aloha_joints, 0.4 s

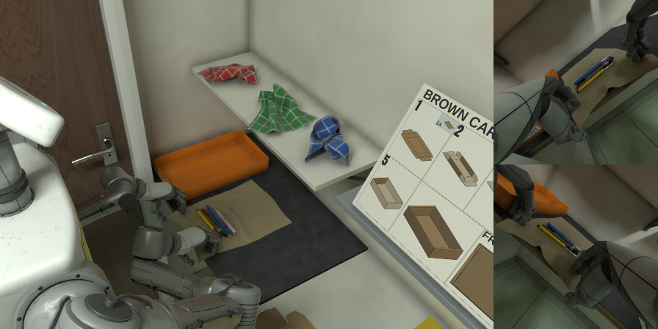R joints 52 -6 -105 82 2 -87 112, 435 236 14, 21 3 -98, 96 16 21, 46, tips 13 19 134, 25 82 135, 6 82 136, -11 83 131. L joints -20 21 6 118 28 -50 -7, 436 430 13, 20 -2 -98, -98 8 -20, 45, tips 13 -19 134, 24 -81 135, 6 -80 135, -11 -83 131. Torso joints 815. Base. Camera 96 -624 1108, 39 67 -64, 86 -51 -1
[-0.356, 0.363, 0.100, 2.053, 0.492, -0.869, -0.124, 0.44, 0.013, -0.019, 0.134, 0.024, -0.081, 0.135, 0.006, -0.080, 0.135, -0.011, -0.083, 0.131, 0.912, -0.110, -1.839, 1.434, 0.035, -1.523, 1.961, 0.45, 0.013, 0.019, 0.134, 0.025, 0.082, 0.135, 0.006, 0.082, 0.136, -0.011, 0.083, 0.131, 0.815, 0.000, 0.000, 0.000]

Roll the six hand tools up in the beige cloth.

[-0.436, 0.353, 0.090, 1.999, 0.638, -0.522, -0.288, 0.44, 0.014, -0.020, 0.134, 0.024, -0.081, 0.135, 0.006, -0.082, 0.135, -0.011, -0.082, 0.131, 0.779, -0.134, -1.883, 1.311, -0.285, -1.545, 1.995, 0.44, 0.014, 0.020, 0.134, 0.025, 0.082, 0.135, 0.006, 0.082, 0.136, -0.011, 0.082, 0.131, 0.816, 0.000, 0.000, 0.000]
